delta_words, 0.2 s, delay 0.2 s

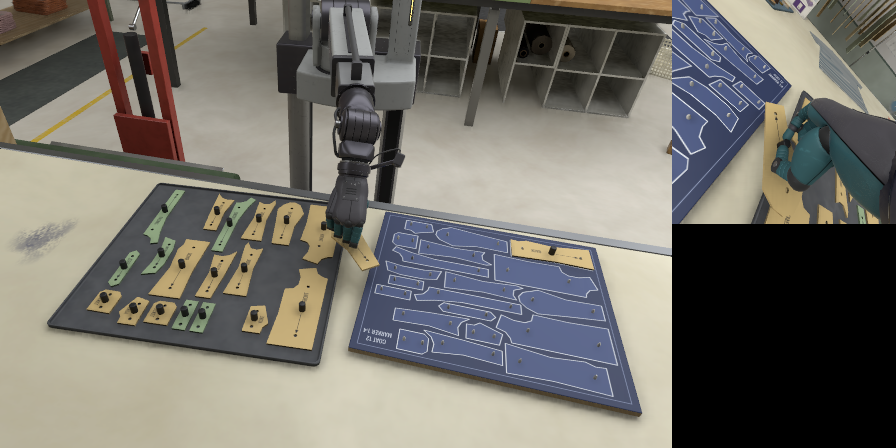R 58 628 728, -1 100 1, -15 1 -99, 0, tips 18 36 104, 19 58 104, 7 32 73, -8 29 66, -17 31 58. Base. Camera 685, 2 62 78, 100 -4 0

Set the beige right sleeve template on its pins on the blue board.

R right 94 away 24 tipaway 1 ccw 19 open 1t501502498i501495497m500500500r500500498l501500501
